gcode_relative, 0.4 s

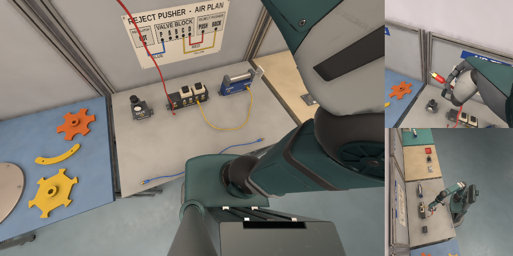R 374 378 1505, -7 49 -87, 96 26 7, 0, tips 18 36 107, 19 51 109, 7 45 62. Base. Head 0 64. Camera 2 173 1628, 44 0 -90, 0 -100 0

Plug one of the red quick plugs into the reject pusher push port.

G4 P0
